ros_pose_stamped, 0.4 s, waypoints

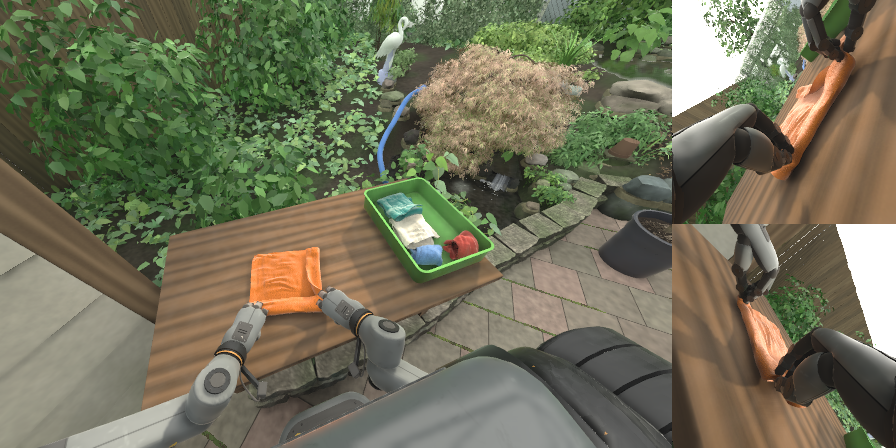R 385 -96 41, 50 1 -86, 71 57 42, 1, tips 18 43 121, 25 60 125, 6 59 124, -13 54 121. L 417 99 38, 51 0 -86, -71 56 -42, 0, tips 16 -46 123, 24 -56 126, 6 -54 125, -13 -50 121. Base. Camera 125 -27 680, 64 -23 -73, -33 -94 0
right_pose: {position: {x: 0.3851, y: -0.0964, z: 0.0407}, orientation: {x: 0.448, y: 0.855, z: 0.127, w: 0.228}}
right_gripper: {position: 0.0006}
right_thumb: {thumb_x: 0.0181, thumb_y: 0.0425, thumb_z: 0.1213}
right_index: {index_x: 0.0247, index_y: 0.0599, index_z: 0.1245}
right_middle: {middle_x: 0.0056, middle_y: 0.0595, middle_z: 0.1242}
right_ring: {ring_x: -0.0132, ring_y: 0.0541, ring_z: 0.1209}
left_pose: {position: {x: 0.4172, y: 0.0994, z: 0.0375}, orientation: {x: -0.451, y: 0.853, z: -0.121, w: 0.233}}
left_gripper: {position: 0.0000}
left_thumb: {thumb_x: 0.0164, thumb_y: -0.0464, thumb_z: 0.1227}
left_index: {index_x: 0.0243, index_y: -0.0560, index_z: 0.1257}
left_middle: {middle_x: 0.0056, middle_y: -0.0543, middle_z: 0.1251}
left_ring: {ring_x: -0.0128, ring_y: -0.0498, ring_z: 0.1211}
base: {forward: 0.0000, left: 0.0000, turn_left: 0.000}

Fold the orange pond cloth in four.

right_pose: {position: {x: 0.3819, y: -0.0970, z: 0.0375}, orientation: {x: 0.452, y: 0.849, z: 0.132, w: 0.240}}
right_gripper: {position: 0.0000}
right_thumb: {thumb_x: 0.0198, thumb_y: 0.0609, thumb_z: 0.1133}
right_index: {index_x: 0.0236, index_y: 0.0464, index_z: 0.1190}
right_middle: {middle_x: 0.0056, middle_y: 0.0527, middle_z: 0.1212}
right_ring: {ring_x: -0.0133, ring_y: 0.0545, ring_z: 0.1209}
left_pose: {position: {x: 0.4135, y: 0.0996, z: 0.0354}, orientation: {x: -0.452, y: 0.848, z: -0.129, w: 0.246}}
left_thumb: {thumb_x: 0.0174, thumb_y: -0.0459, thumb_z: 0.1229}
left_index: {index_x: 0.0242, index_y: -0.0501, index_z: 0.1237}
left_middle: {middle_x: 0.0056, middle_y: -0.0528, middle_z: 0.1250}
left_ring: {ring_x: -0.0131, ring_y: -0.0515, ring_z: 0.1209}
